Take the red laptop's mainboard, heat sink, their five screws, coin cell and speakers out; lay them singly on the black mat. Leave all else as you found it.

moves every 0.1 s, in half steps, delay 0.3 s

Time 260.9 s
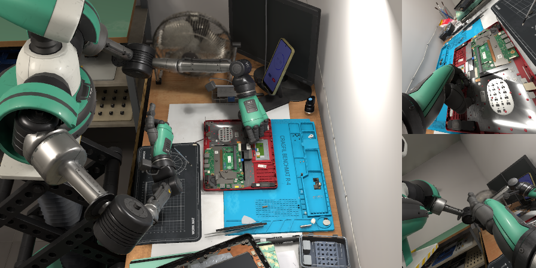C543 R440769551430503572560448560000t554600577i523546556m505545553r488542546l471540544e444737437 L517810571501600498473502596001t518465607i518441608m506457574r490460566l478461560e435769624

hold
hold
hold
hold
hold
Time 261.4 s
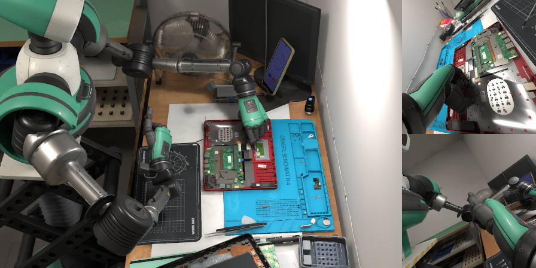C543 R439771551430505572559446560000t554600577i523546556m505545553r488542546l471540544e444738437 L517810571501600498473502596001t518465607i518441608m506457574r490460566l478461560e435769624

R502498502
hold
hold
hold
R500500500
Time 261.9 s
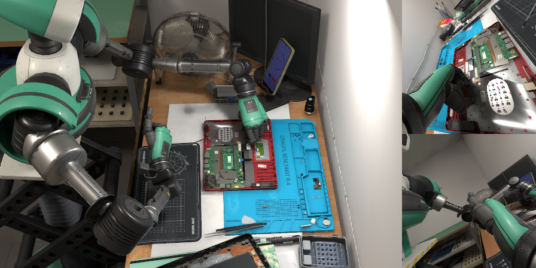C543 R439771551430505572559446561000t554600577i523546556m505545553r488542546l471540544e444738438 L517810571501600498473502596001t518465607i518441608m506457574r490460566l478461560e435769624

Li500499501
R500502500
hold
R502502500
R502502500
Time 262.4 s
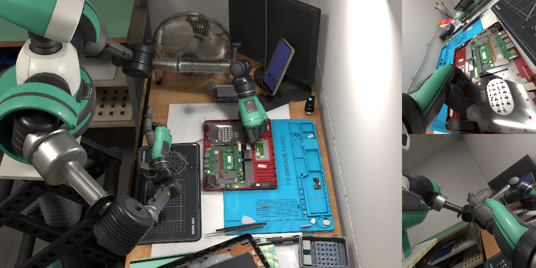C543 R439771551430505572559446561000t554600577i523546556m505545553r488542546l471540544e444738437 L517810571501600498473502596001t518465607i518441608m506457574r490460566l478461560e435769624

hold
R500502500
R500504500
hold
R500502500
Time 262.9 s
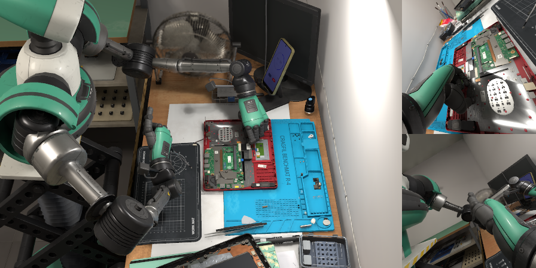C543 R439772551430505572559446561000t554600577i523546556m505545553r488542546l471540544e444738438 L517810571501600498473502596001t518465607i518441608m506457574r490460566l478461560e435769624

R498502500
R496502500 Li499499502
R494502501
R494502501
R494504501
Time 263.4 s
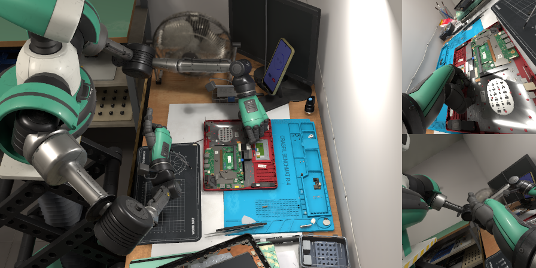C543 R439772551430505572559446561000t554600577i523546556m505545553r488542546l471540544e444738438 L517810571501600498473502596001t518465607i518441608m506457574r490460566l478461560e435769624

R494502501
hold
R500500500 Li500499501
hold
hold
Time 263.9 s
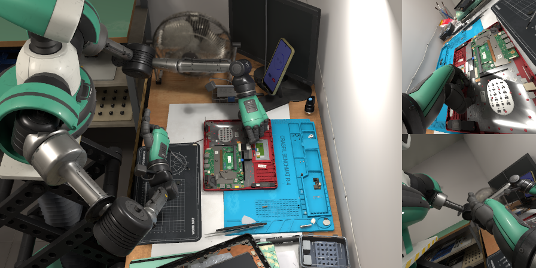C543 R437773551430505572559446561000t554600577i523546556m505545553r488542546l471540544e444739437 L517810571501600498473502596001t518465607i518441608m506457574r490460566l478461560e435769624

hold
R502504500
R502506500 Li499499501
R502506500 Li499499500
R500504500
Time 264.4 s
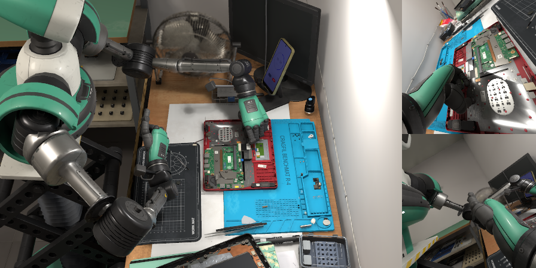C543 R437773551430505572559446561000t554600577i523546556m505545553r488542546l471540544e444739438 L517810571501600498473502596001t518465607i518441608m506457574r490460566l478461560e435769624

R502504500
R502502500
hold
hold
R502500500502500502500
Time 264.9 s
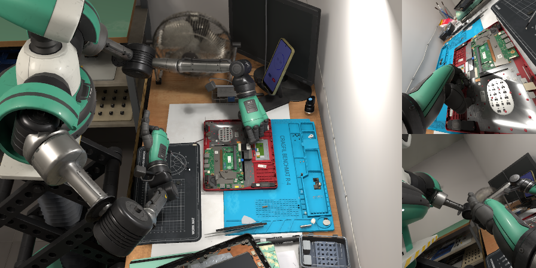C543 R437774551430505572558446561000t554600577i523546556m505545553r488542546l471540543e444739438 L517810571501600498473502596001t518465607i518441607m506457574r490460566l478461560e435769624

R500502500 Li499499502
R496502500
R494500501
R494500501
R494500501
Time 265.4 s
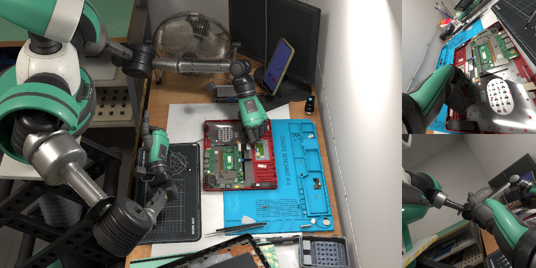C543 R437774551431505572558445560000t554600577i523546556m505545553r488542546l471540543e444740438 L517810571501600498473502596001t518465607i518441608m506457574r490460566l478461560e435769624

R494500501
R494500501
hold
hold
R502500500
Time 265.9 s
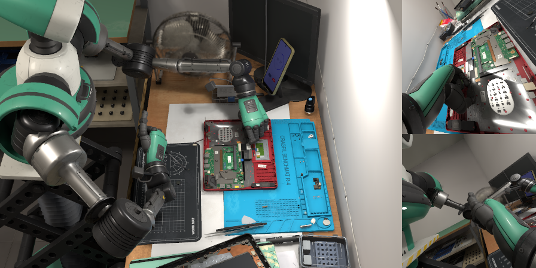C543 R435774551430504572559446560000t554600577i523546556m505545553r488542546l471540543e443740438 L517810571501600498473502596001t518465607i518441608m506457574r490460566l478461560e435769624

hold
R502488500
R502464500
R510446499499498506500
R528442499498496516500
R545450504497498526500
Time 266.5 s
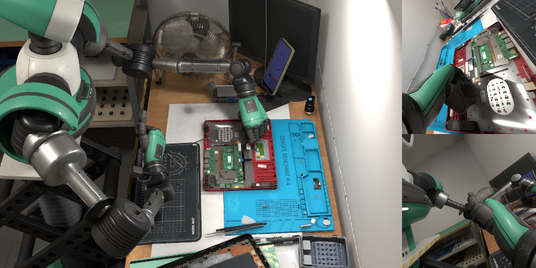C543 R435773551430504572559446560000t554600577i523546556m505545553r488542546l471540543e443740437 L517810571501600498473502596001t518465607i518441608m506457574r490460566l478461560e435769624

R557460510497502528500
R564470518499510530500
R573474523501522530500
R579476526501532530500e496516502
R585478524503540530500e490524501
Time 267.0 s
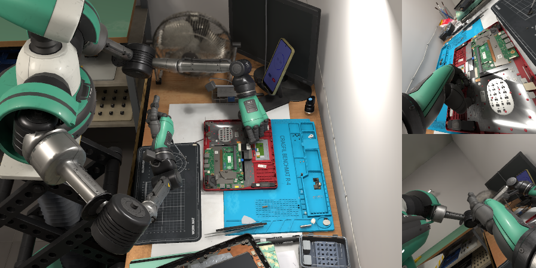C543 R446759553431492572569460560000t554600577i523546556m505545553r488542546l471540543e444734436 L517810571501600498473502596001t518465607i518441608m506457574r490460566l478461560e435769624

R588478519507548529500e482536500
R592482513509554529500
R587486507511560525500
R579490504510566517500e471568515
R569492503507572511500e477572530
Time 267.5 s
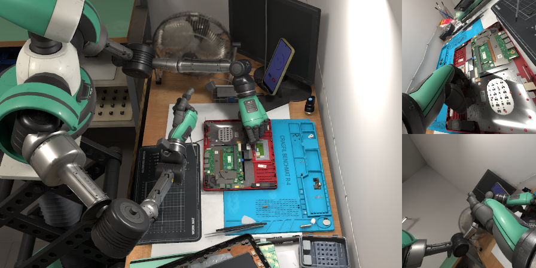C543 R466753558460475588591476535000t554600577i523546556m505545553r488542546l471540543e443739436 L517810571501600498473502596001t518465607i518441608m506457574r490460566l478461560e435769624

R563494506505580506500e487576550
R561498504502586504500e495580573
R559500502498592502500e499582595
R558500498498596504500e500580617
R558500494500598504500e500574637
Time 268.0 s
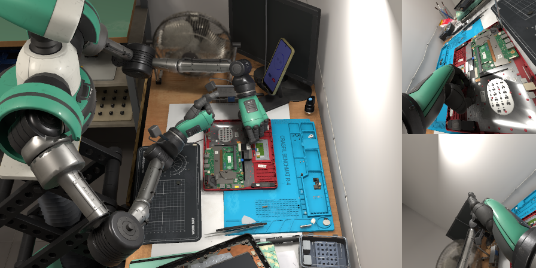C543 R489750560525466591594486468000t554600577i523546556m505545553r488542546l471540543e437758446 L517810571501600498473502596001t518465607i518441608m506457574r490460566l478461560e435769624

R549508487500600504500e495560649
R534524480500604504500e491546654
R520530476500598502500e481530649
R512530477500588502500e485512630
R506524479500570504500e502490598
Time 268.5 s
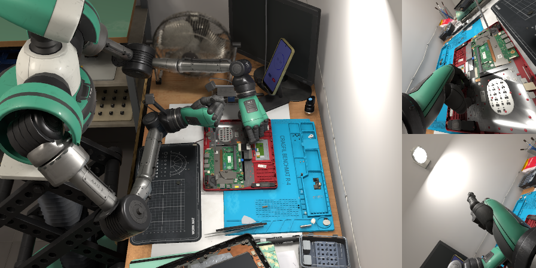C543 R503752555585467542540487409000t554600577i523546556m505545553r488542546l471540543e437774478 L517810571501600498473502596001t518465607i518441608m506457574r490460566l478461560e435769624

R503518486500550504500 Li500499501
R503510492500526502500
R502508500500504502500
R500506504500490500500
R498506504500486500500e504502480
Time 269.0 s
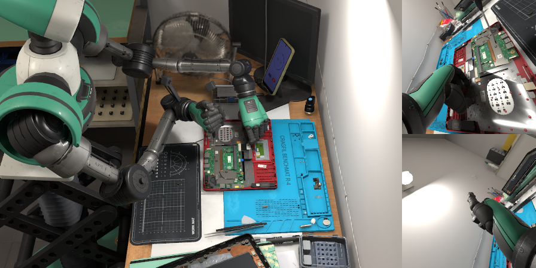C543 R505757549595468493489487401000t554600577i523546556m505545553r488542546l471540543e436774500 L517810571501600498473502596001t518465607i518441608m506457574r490460566l478461560e435769624

R498504504500488500500
hold
Li499499501
R502500500
hold
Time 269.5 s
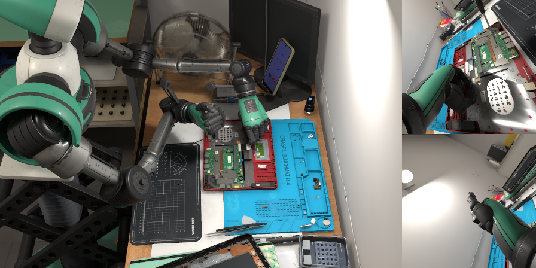C543 R505758550595468501497487401000t554600577i523546556m505545553r488542546l471540543e436775497 L517810571501600498473502596001t518465607i518441608m506457574r490460566l478461560e435769624

hold
R506500497500498500500
R508500495500494500500e491508491
R508500497500492500500e485512489
R502502500500492500500e483512492
R500504502500494500500e485508495
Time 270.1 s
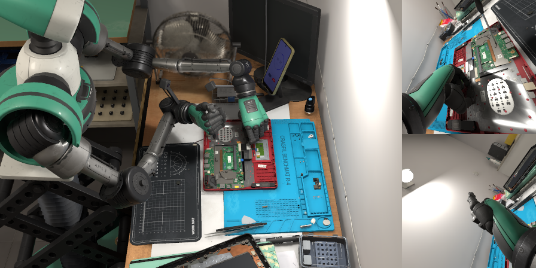C543 R506758550595468503498487401000t554600577i523546556m505545553r488542546l471540543e436775496 L517810571501600498473502596001t518465607i518441608m506457574r490460566l478461560e435769624

R500504502500496500500e486508497
R502504502500496500500e486510497
R500504502500496500500e486510497
R500502502500496500500
hold
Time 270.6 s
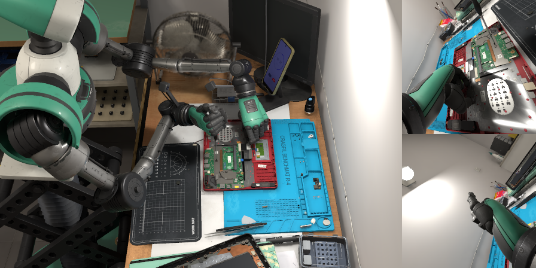C543 R506759550595468507504487401000t554600577i523546556m505545553r488542546l471540543e432778495 L517810571501600498473502596001t518465607i518441608m506457574r490460566l478461560e435769624

hold
hold
hold
hold
R502502500
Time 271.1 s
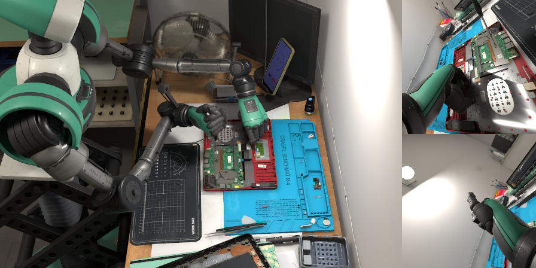C543 R506759550594468509505487401000t554600577i523546556m505545553r488542546l471540544e431778495 L517810571501600498473502596001t518465607i518441608m506457574r490460566l478461560e435769624

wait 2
R502496500
R502490500500502500500
R502490498500508500500
R500494500500514500500e514488519
R500498498500516500500
R502498498500514500500e518486516
R502500498500506500500
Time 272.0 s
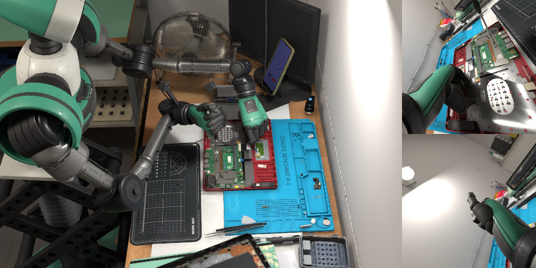C543 R506757550595468504500487401000t554600577i523546556m505545553r488542546l471540543e432777496 L517810571501600498473502596001t518465607i518441608m506457574r490460566l478461560e435769624

R502502502500498500500e513494493
R500504502500492500500e503500488
R502504502500492500500e495504490
R500504502500492502500e485508493
R500504504500492500500e485510495
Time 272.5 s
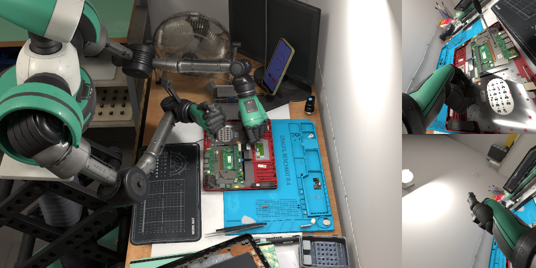C543 R506757550595468501497487401000t554600577i523546556m505545553r488542546l471540543e435776497 L517810571501600498473502596001t518465607i518441608m506457574r490460566l478461560e435769624

R500502502500494500500e485510495
R502504502500494500500e486510497 L500512500
R502504502500494500500
hold
L498512502
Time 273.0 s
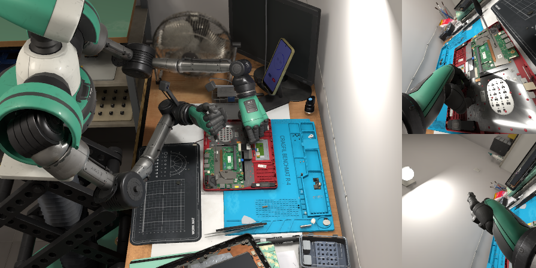C543 R506758550595468506502487401000t554600577i523546556m505545553r488542546l471540543e432777496 L517810571501600498473502596001t518465607i518441608m506457574r490460566l478461560e435769624

R500502500
R500502500500498500500
hold
hold
hold
R504506502 Li499498502
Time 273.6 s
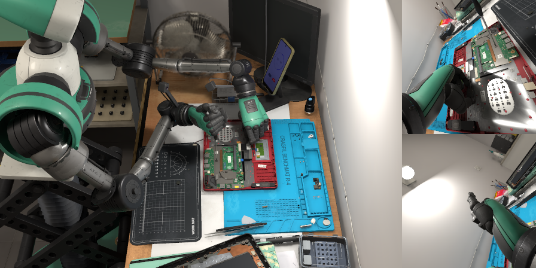C543 R506759551594468509505487401000t554600577i523546556m505545553r488542546l471540544e431778495 L517810571501600498473502596001t518465607i518441608m506457574r490460566l478461560e435769624

R506508501
R506510501
R504510500
R504510500
hold
R504510500
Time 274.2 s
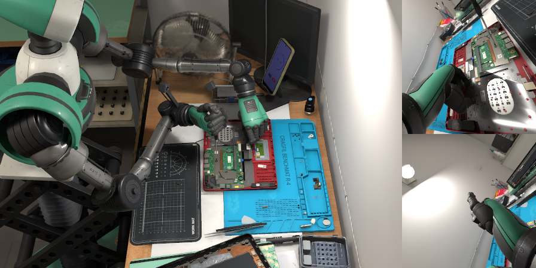C543 R506759551595469510506487401000t554600577i523546556m505545553r488542546l471540544e431778496 L517810571501600498473502596001t518465607i518441608m506457574r490460566l478461560e435769624

hold
R502512500500498498500
R500512502500492496500
R498510504502486496500 Li500499501
R498510504502482496500
R499510506502480496500
R499512506502478496500
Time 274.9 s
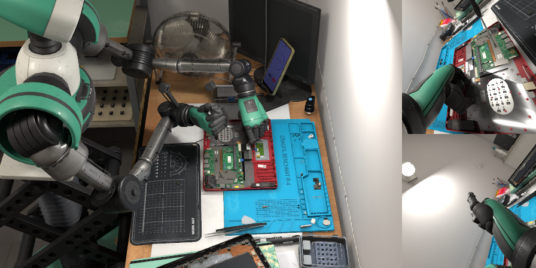C543 R507759552594470515511486402000t554600577i523547557m505545553r488542546l471540544e430778494 L517810571501600498473502596001t518465607i518441608m506457574r490460566l478461560e435769624

R499512506502478498500i500502498
R497512506502478498500
R497510506502478496500
R497512506502478496500
R497512506502478496500
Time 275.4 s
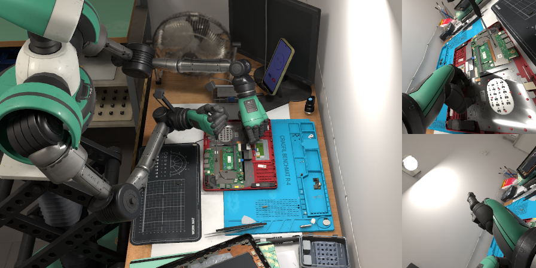C543 R506759554590470531528487405000t554600577i523547557m505545553r488542546l471540544e430779486 L517810571501600498473502596001t518465607i518441608m506457574r490460566l478461560e435769624

R497512506502478498500
R496512504502478498500
R496512504502478498500
R496512504502482496500
R498512502502486498500
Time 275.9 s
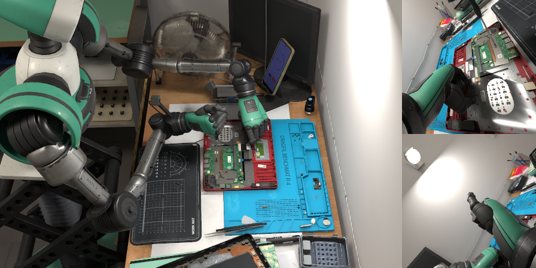C543 R504759557583470547545487412000t554600577i523547557m505545553r488542546l471540544e430779479 L517810571501600498473502596001t518465607i518441608m506457574r490460566l478461560e435769624

R500512500504492498500 Li500500501
hold
hold
hold
Li499500501
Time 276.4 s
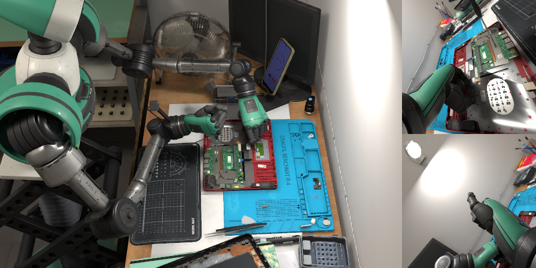C543 R504759558578469555554487417000t554600577i523547556m505545553r488542546l471540544e430778475 L517810571501600498473502596001t518465607i518441608m506457574r490460566l478461560e435769624

R502512500502498498500
R500512500502496498500
R498512500502492498500
R496512502504486498500
R496512504504480498500
R496512504504478498500 Li500499501
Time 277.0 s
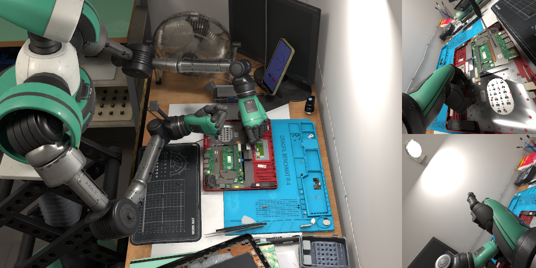C543 R503759558576470557556487418000t554600577i523547556m505545553r488542546l471540544e430778473 L517810571501600498473502596001t518465607i518442608m506457574r490460566l478461560e435769624

R494512505502478498500
R494512505502478498500
R496512502504478498500 Li499499500
R496514502504478498500
R494514503504478498500
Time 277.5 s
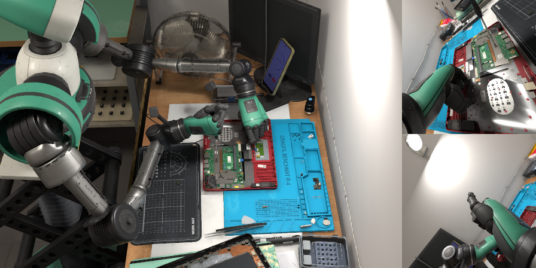C543 R501759560565470570570486429000t554600577i523547556m505545553r488542546l471540544e431775466 L517810571501600498473502596001t518465607i518441608m506457574r490460566l478461560e435769624

R494512503504478498500
R494512503504478500500 L500514500i499499501
R496514500504478500500
R496514500504478498500 Li499499502
R496514500504482498500
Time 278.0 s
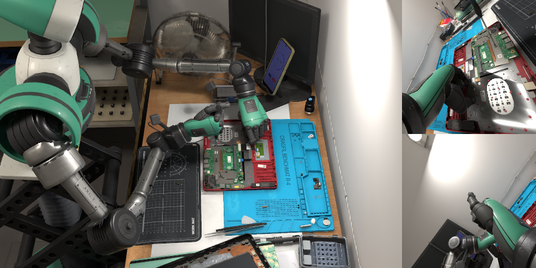C543 R499759562551469581582487444000t554600577i523547556m505545553r488542546l471540544e432772460 L517810571501600498473502596001t518465607i518441607m506457574r490460566l478461560e435769624

R498512500504488500500
R500512500504494500500
Li499498502
hold
hold
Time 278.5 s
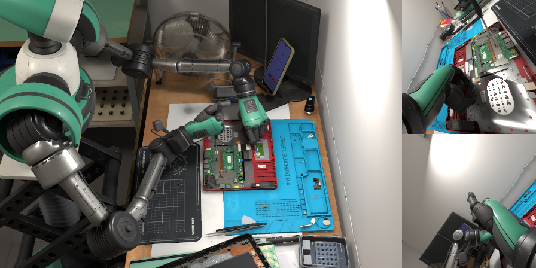C543 R497759562540469586588486455000t554600577i523547557m505545553r488542546l471540544e433769455 L517810571501600498473502596000t518465607i518442607m506457574r490460566l478461560e435769624

R502512498
R502510496
R502508496
R502506496
hold
Li499497502
R500506500502494500500 L498512502
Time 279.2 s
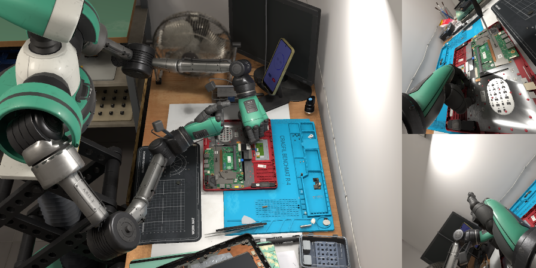C543 R497759562540469586588486455000t554600577i523547556m505545553r488542546l471540544e433769455 L517810571501600498473502596000t518465607i518442608m506457574r490460566l478461560e435769624

R498506500502488500500
R494506501502478500500
R490506501502468500500 L500512500i499498502
R490506501502462500500
R490508501502460500500
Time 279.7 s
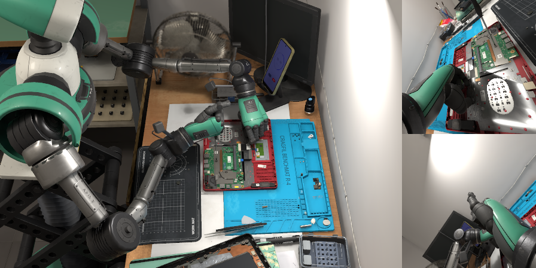C543 R496759562535469588590487459000t554600577i523547556m505545553r488542546l471540544e433767452 L517810571501600498473502596001t518465607i518441608m506457574r490460566l478461560e435769624

R488508499500460500500
R488506499500458500500 Li499498502
R488506497502458500500
R490508497502460500500
R490508497500460500500
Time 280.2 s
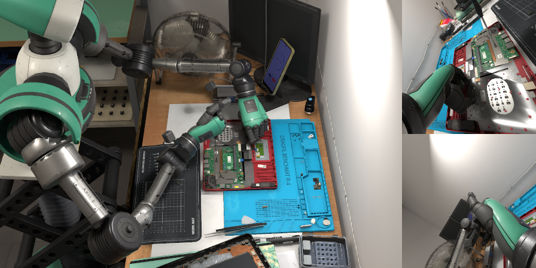C543 R492759562505469595599487490000t554600577i523547556m505545553r488542546l471540544e437758446 L517810571501600498473502596001t518465607i518441608m506457574r490460566l478461560e435769624

R489508495500460500500
R489506493502458500500
R491506493502458500500
R491506493502458502500
R491506493502458502500
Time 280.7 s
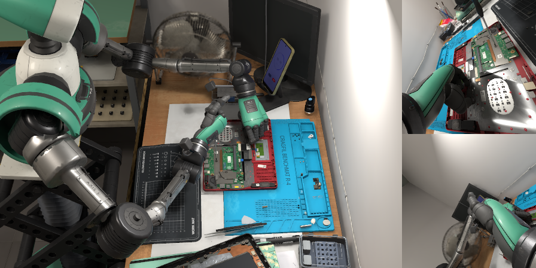C543 R487759561473469591596486524000t554600577i523547556m505545553r488542546l471540544e445747444 L517810571501600498473502596001t518465607i518441608m506457574r490460566l478461560e435769624

R491506491502458500500 Li499498501
R493506491502458500500
R493506489502458500500
R493506489502458500500l500502499
R495506490502464502500
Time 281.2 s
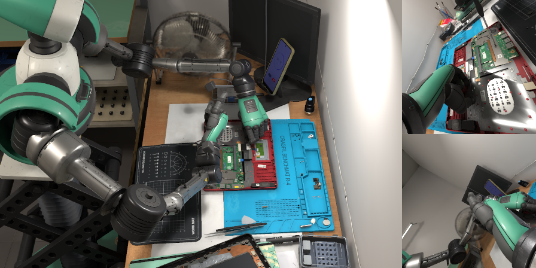C543 R483759559446468578584486553000t554600577i523547556m505545553r488542546l471540544e452740448 L517810571501600499473502596001t518465607i518441608m506457574r490460566l478461560e435769624

R497506492502470502500
R497506494502480500500
hold
hold
R502504500500498502500
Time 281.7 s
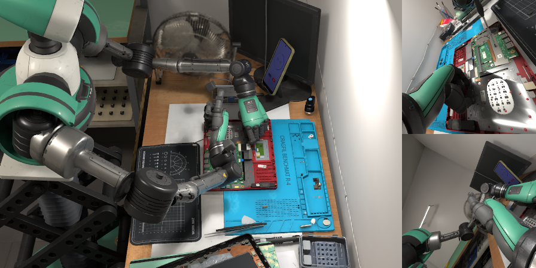C543 R480759556423468556562486578000t554600577i523547556m505545553r488542546l471540544e459736457 L517810571501600498473502596001t518465607i518441608m506457574r490460566l478461560e435769624

hold
hold
R502494500
R502488500502502502500
R504488502502508502500m500502499
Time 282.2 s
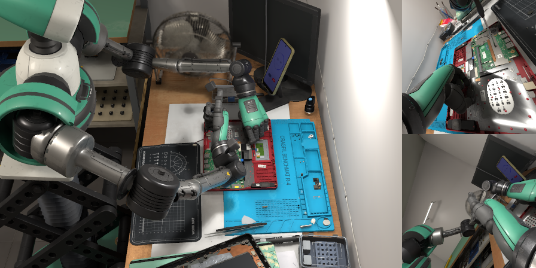C543 R480759555422469554560486579000t554600577i523547556m505545553r488542546l471540543e459736457 L517810571501600498473502596001t518465607i518441608m506457574r490460566l478461560e435769624

R504496504502518502500l500501499
R509500507502534500500i500501499
R513500511502550500500
R515498513502566502500i500501500m500501500r500501502l500500502
R520498514502578502500e437560452
